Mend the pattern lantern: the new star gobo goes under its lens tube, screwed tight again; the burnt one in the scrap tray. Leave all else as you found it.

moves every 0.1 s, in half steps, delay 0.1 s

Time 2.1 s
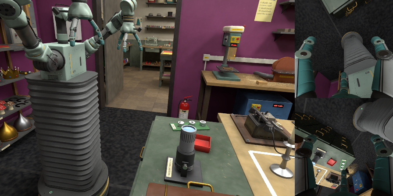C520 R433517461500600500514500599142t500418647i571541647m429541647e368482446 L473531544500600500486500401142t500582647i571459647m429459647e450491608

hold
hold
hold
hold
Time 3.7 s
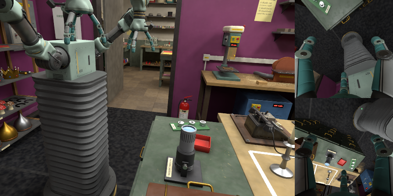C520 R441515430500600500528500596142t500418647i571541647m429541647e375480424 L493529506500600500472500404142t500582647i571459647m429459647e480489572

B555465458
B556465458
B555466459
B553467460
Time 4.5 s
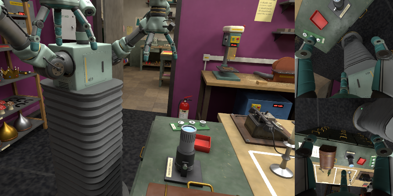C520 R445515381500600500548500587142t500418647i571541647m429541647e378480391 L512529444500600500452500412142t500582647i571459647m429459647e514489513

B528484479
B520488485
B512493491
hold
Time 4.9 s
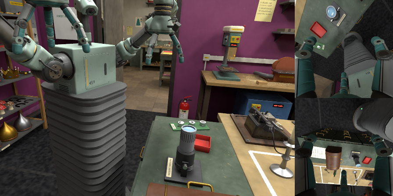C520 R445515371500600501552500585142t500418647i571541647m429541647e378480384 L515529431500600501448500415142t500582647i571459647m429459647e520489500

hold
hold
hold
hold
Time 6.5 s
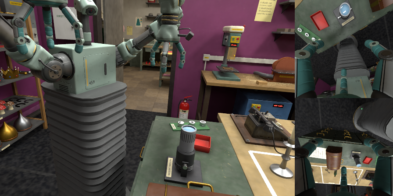C520 R444515371500600500553500585109t500436647i553531647m447531647e379480383 L524539438500600500496500400107t500564647i552470647m448470647e529496507

Rt500507500i490494500m510494500 L573574560501382498500t500493500i490506500m510506500
Rt500508500i490494500m510494500 L574576558501380498500t500492500i490506500m510506500e555570553
Rt500508500i496498500m504498500 L577576557501380498500t500492500i490506500m510506500e552574554
Rt500508500i496498500m504498500 L578576560500380500500t500492500i490506500m510506500
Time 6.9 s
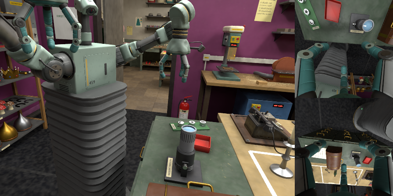C520 R444515371500600500553500585087t500445647i543524647m457524647e379480383 L536551447500600501557500418083t500556647i541477647m459477647e538506516

Rt500508500i496498500m504498500 L576574559500380500500t500491500i491505500m509505500
Rt500508500 L576574559500382500500t500492500i495503500m505503500
Rt500504500i490494499m510494499 L574574558501382498500t500489500i496502500m504502500
Rt500502500i499500500m501500500 L576576559501380498500t500488500
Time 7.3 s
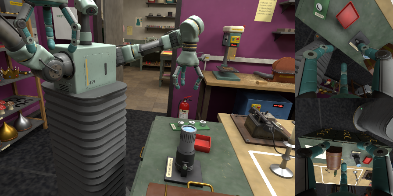C520 R444515371500600500553500585074t500454647i538522647m462522647e379480383 L548563456499600500595501469064t500545647i533481647m467481647e544517525

Rt500501500 L576576559501380498500t500494499i490506498m510506498
L578576560501380498500t500497500i499501500m501501500
Rt500501500i502501500m498501500 L576574559500380500500t500498500
L576574559500382500500
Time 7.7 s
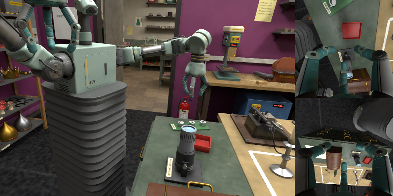C520 R444515371500600500553500585074t500454647i538523647m462523647e379480383 L561575465500600501594500533053t500538647i529483647m471483647e547528533

L574574558500382500500
L573572556501386498500i501499500m499499500
L566566551501396498500
L556554545501412498500
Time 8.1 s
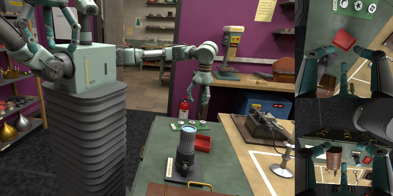C520 R444515371500600500553500585074t500455647i539523647m461523647e379480383 L572587473499600501557500582055t500536647i531482647m469482647e549538539

L537538531501438498500
L522522521500462500500
L509508510498482499500
L502502505498492499500
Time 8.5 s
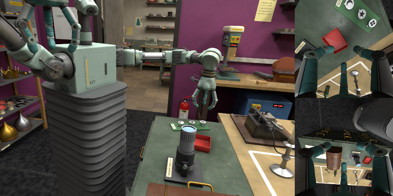C520 R444515371500600500553500585074t500455647i539523647m461523647e379480383 L578592477499600501532500595056t500536647i531482647m469482647e549542541

hold
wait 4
R497496503 L497496503
R496494505 L497494503
hold
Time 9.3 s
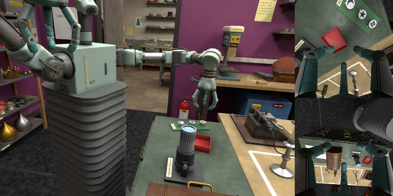C520 R444515371500600500552500585074t500455647i539523647m461523647e378480383 L578593477500600500531500595056t500536647i531482647m469482647e549542541

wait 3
R497498501
R494500500
R489500496501504498500
R479502492503506497500
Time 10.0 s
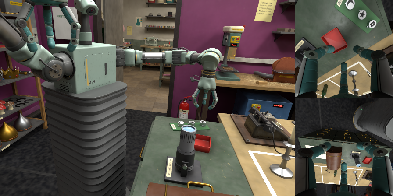C520 R444515371500600500553500585074t500455647i539523647m461523647e378480383 L578592477500600500531500595056t500536647i531482647m469482647e549542541

R472502485505508493500
R462506481505510491500
R455510477507512488500
R449516472509514486500
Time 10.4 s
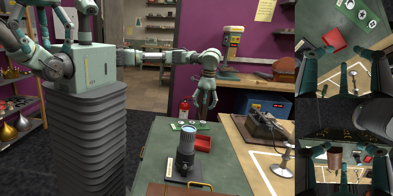C520 R440516369503600503556496583074t500455647i539523647m461523647e372484382 L578592477500600500531500595056t500536647i531482647m469482647e549542541

R444522468512516485500
R440528466514518486500e444556483
R440536466516518485500e441566482
R442546467519516484500e441576480
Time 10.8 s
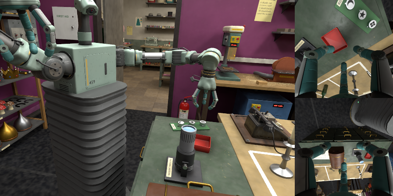C520 R432520364512599509563486577074t500455647i539523647m461523647e363493379 L578592477500600500531500595056t500536647i531482647m469482647e549542541

R448556469520514480500e444590472
R455564472522512481500
R464574476525510480500
R479580481527506480500
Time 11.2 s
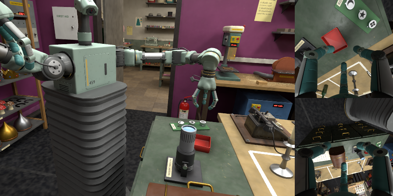C520 R424529359523595518566470569074t500455647i539523647m461523647e354509374 L577592477500600500531500595056t500536647i531482647m469482647e549542541

R495586490529502481500
R516588498529498481500
R536588507531492482500
R556586515528488483500
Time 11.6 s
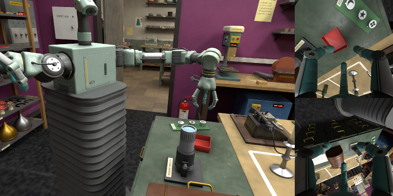C520 R424542356534588533563453562074t500455647i539523647m461523647e353530367 L577592477500600500531500595056t500536647i531482647m469482647e549542541

R576580525527484485500e565618452
R594572534524480488500
R611562540523480490500e611604450 L499498504e498506493
R628552545521480495500e631588454
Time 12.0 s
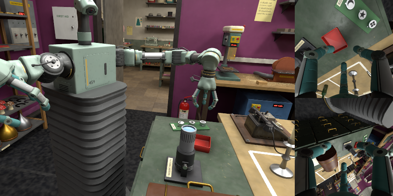C520 R434553359538580547554440559074t500455647i539523647m461523647e360544361 L577592477500600500531500595056t500536647i531482647m469482647e549542541

R645540547517484500500e644562459
R657528549514490508500e659542464
R665520550512496513500e667514472
R671518552509502521500e672498482
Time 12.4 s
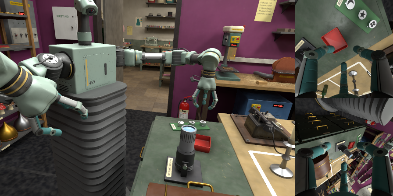C520 R455561366533574559548433557074t500455647i539523647m461523647e381556355 L577592477500600500531500595056t500536647i531482647m469482647e549543541

R674516556506506528500e678480493
R675518563501512532500e682470505
R675520569497514537500e681458520
R668524575492518538500e676456533
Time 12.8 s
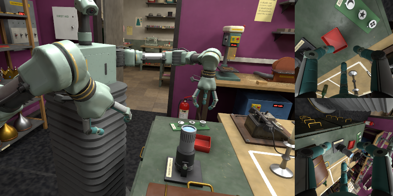C520 R486565375523576561560440552074t500455647i539523647m461523647e415553353 L578592477500600500531500595056t500536647i531482647m469482647e549543542

R655526581488518538500
R644528583484520537500
R631528584480522535500e652450567 Le499502491
R619528582477522532500e637446574
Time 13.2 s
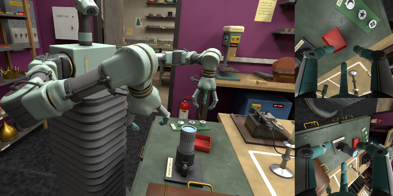C520 R510570387511583555576457549074t500455647i539523647m461523647e441546361 L578592477500600500531500595056t500536647i531482647m469482647e549543542

R605524579473524531500e626444580
R594520572471522525500e619450586
R585516569468522522500e609454591
R576514563466522517500e598456591
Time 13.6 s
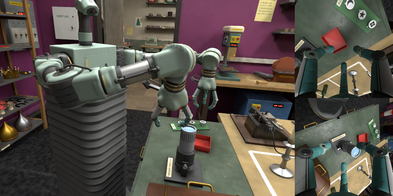C520 R527574399502591542587478544074t500455647i539523647m461523647e459537374 L578592478500600500531500595056t500536647i531482647m469482647e549543542

R569508556465522512500e585458590
R561504549467522509500e573458588
R552500543467520507500
R546496537469518503500
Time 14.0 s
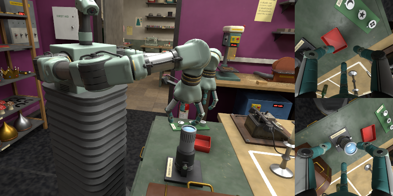C520 R539576407498597525593492536074t500455647i539523647m461523647e471531387 L578592478500600500531500595056t500536647i531482647m469482647e549543542

R539492532471516502500
R532492527475516499500
R526490523479514498500
R521492519481512499500e526482555
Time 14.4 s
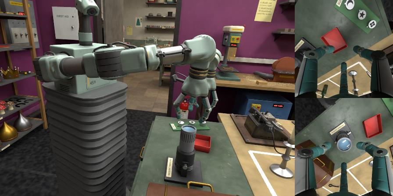C520 R546576412499600509596499528074t500455647i539523647m461523647e477527397 L578592478500600500531500595056t500536647i531482647m469482647e549543542

R516490515484508498500
R511492511488506498500
R504494506
R499496504496502499500
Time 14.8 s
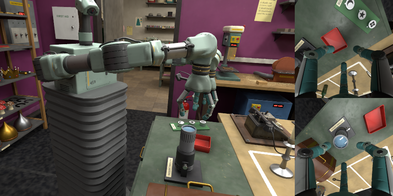C520 R549575414500600501597500523074t500455647i539523647m461523647e480524402 L578592478500600500531500595056t500536647i531482647m469482647e549543542

hold
hold
hold
hold
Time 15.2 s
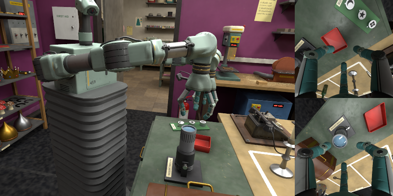C520 R550574414500600500597500523074t500455647i539523647m461523647e480524402 L578592478500600500531500595056t500536647i531482647m469482647e549543542

hold
R494498500
R493498497
hold
R493498497
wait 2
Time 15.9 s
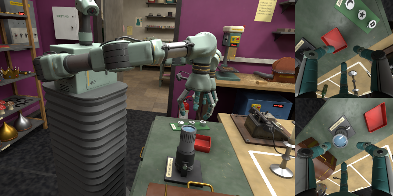C520 R549574414500600500597500523074t500455647i539523647m461523647e479524402 L578592478500600500531500595056t500536647i531482647m469482647e549543542

R494502500t500501500i499499500m501499500
R490510498
R484530496
R477552493
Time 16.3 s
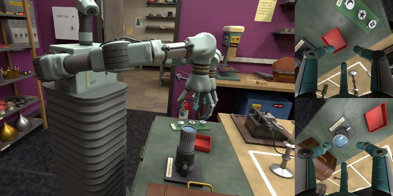C520 R549575414500600500597500522073t500455647i538522647m462522647e479524401 L578592478500600500531500595056t500536647i531482647m469482647e549543542

R475568493
R476578491
R482574495t500504499i495497499m505497499
R488570498t500503500i498499500m502499500
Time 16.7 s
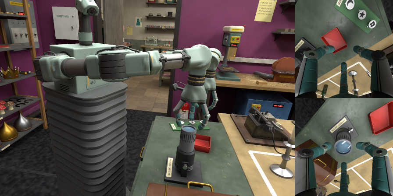C520 R546588413500600500597500522071t500456647i537521647m463521647e477532394 L578592478500600500531500595056t500536647i531482647m469482647e549543542

R492560499t500505499i494497499m506497499
R494552500t500503500i498499500m502499500
R494536500t500503499i496498499m504498499
R496524500t500508499i490494498m510494498
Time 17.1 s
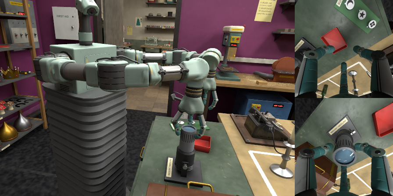C520 R545597413500600500597500523061t500461646i533519646m467519646e477538393 L578592478500600500531500595056t500536647i531482647m469482647e549543542

Rt500504501i496498501m504498501
Rt500503501i502501501m498501501
Rt500499501i500500501m500500501
Rt500509497i487493496m513493496
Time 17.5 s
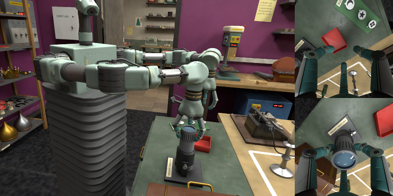C520 R545598413500600500597500523057t500465647i532519647m468518647e477539393 L578592478500600500531500595056t500536647i531482647m469482647e549543542

Rt500518494i475486490m525486490
Rt500524490i468482484m532482484
Rt500522491
R494496500500498500500
R496496500500488500500m530484485
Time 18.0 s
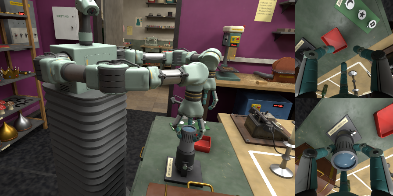C520 R545598413500600500597500523051t500468645i530517646m471516646e477539393 L578592478500600500531500595056t500536647i531482647m469482647e549543542

R496496500500476500500
R496496500500456500500
R496496499500442500500
R494496498500440500500i472480485m532487485
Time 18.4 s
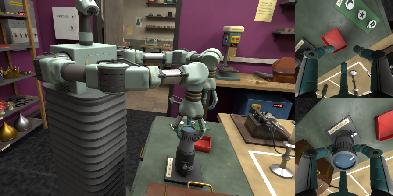C520 R545599413500600500592500540051t500468645i528519646m468514646e477539393 L578592478500600500531500595056t500536647i531482647m469482647e549543542

R494496498500448500500
R494496498500466500500i473479485m533488484
hold
hold
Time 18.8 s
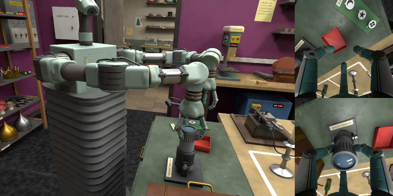C520 R545598413500600500581500559051t500468645i529518646m470516646e477538393 L578592478500600500531500595056t500536647i531482647m469482647e549543542

hold
hold
R494496500500450500500
R494496500500400500500
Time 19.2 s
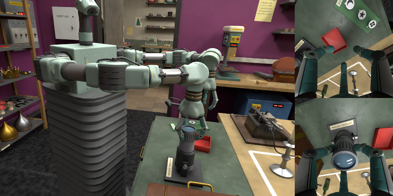C520 R545598413500600500580500560051t500468645i530517646m470516646e477538393 L578592478500600500531500595056t500536647i531482647m469482647e549543542

R496496500500358500500
R493496502500342500500
R493496502500338500500
R493496502500336500500
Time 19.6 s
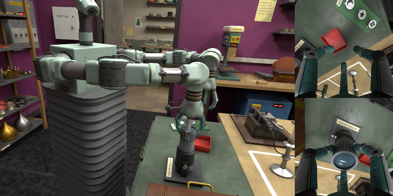C520 R546598412500600500511500599051t500468645i530517646m470517646e477535393 L578592478500600500531500595056t500536647i531482647m469482647e549543542

R493496502500336500500
R491496501500336500500
R491496501500336500500
R491496501500336500500
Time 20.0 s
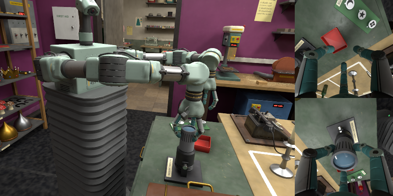C520 R546598413500600500438500579051t500468645i530517646m470516646e477533394 L578592478500600500531500595056t500536647i531482647m469482647e549543542

R492496499500336500500
R490496498500336500500i471483485m531487485
R490496498500336500500
R491496496500336500500
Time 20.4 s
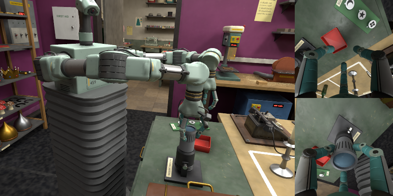C520 R546598413500600500400500502051t500467645i530516646m471516646e477531394 L578592478500600500531500595056t500536647i531482647m469482647e549543542

R493496497500336500500
R493496497500334500500
R493496497500336500500
R493496497500336500500i469484485m530487486
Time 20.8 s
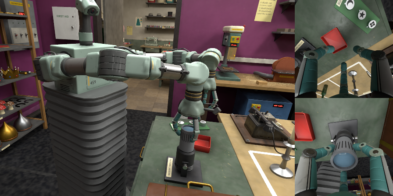C520 R545598413500600500444500417051t500467645i531515646m472516646e477529395 L578592478500600500531500595056t500536647i531482647m469482647e549543542

R493496497500336500500
R494496498498344499500t500517494i476488490m523490491
R494496498500384500500t500506499i491496498m508496498
R494496498500430500500t500499500i501500500m499500500
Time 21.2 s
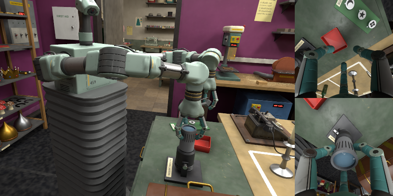C520 R545598413500600500523500403052t500467646i532516646m471517646e477528395 L578592478500600500531500595056t500536647i531482647m469482647e549543542

Rt500498500i501501500m498501500
Rt500497500i502501500m497502500
Rt500497500i502501500m497502500
Rt500497500i502501500
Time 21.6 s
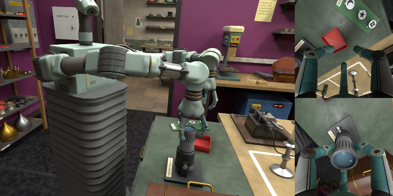C520 R545598413500600500536500407058t500463646i534517647m469518646e477528395 L578592478500600500531500595056t500536647i531482647m469482647e549543542

Rt500499500
Rt500499500i501502500m498502500
Rt500498500m498502500
R496498500500508500500i500502500m498502500
R496498500500550500500
R496498500500598500500t500499501i500501500
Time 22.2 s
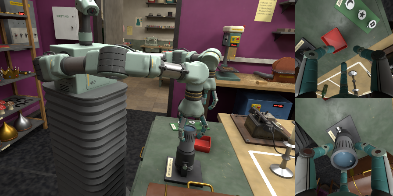C520 R545598413500600500534500406064t500460646i535519647m466520646e477528396 L578592478500600500531500595056t500536647i531482647m469482647e549543542

R496498500500636500500
R496498499500654500500
R496498499500660500500m499500501e506518502
R496496499500662500500
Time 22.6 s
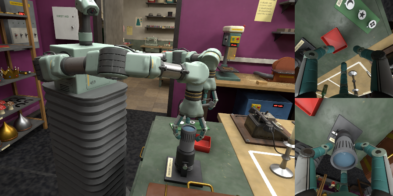C520 R545598413500600500466500406065t500459647i535520647m465520646e477529395 L578592478500600500531500595056t500536647i531482647m469482647e549543542

R496496500500662500500
R496496500500664500500
R496498500499664502500
R496498500499664502500
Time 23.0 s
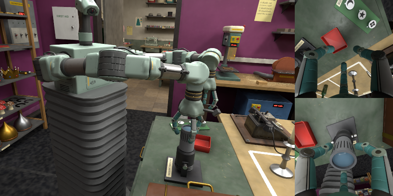C520 R545598413500600500406500466066t500459647i535520647m464521647e477530395 L578592478500600500531500595056t500536647i531482647m469482647e549543542

R496498500500662500500
R496498500500662500500
R496498499500662500500
R496498499500664500500
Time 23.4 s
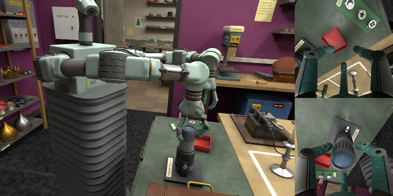C520 R545598413500600501414499551066t500459647i535520647m464521647e477532394 L578592478500600500531500595056t500536647i531482647m469482647e549543542

R496498499500664500500e506520502
R496496500500664500500
R496498500500662500500
R496498500500662500500
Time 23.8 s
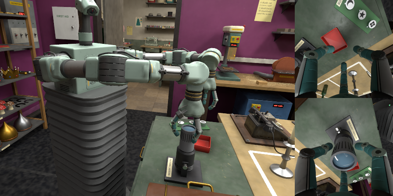C520 R545598413500600501485499599066t500459647i535520647m464521647e477534394 L578592478500600500531500595056t500536647i531482647m469482647e549543542

R496498500500662500500
R496496500500664500500t500505500i496498500m504498500
R496498500500664500500m505497500e507526505
R496498500500656500500t500506500i496498500
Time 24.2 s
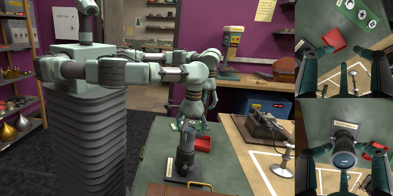C520 R545598413500600500567500575062t500461647i534519647m466520647e477536393 L578592478500600500531500595056t500536647i531482647m469482647e549543542

R496498499500614500500t500506500i496498500m505497500
R496498499500566500500t500506500i496498500m501499500
Rt500501500i499500500
Rt500510497i488493497m513493496
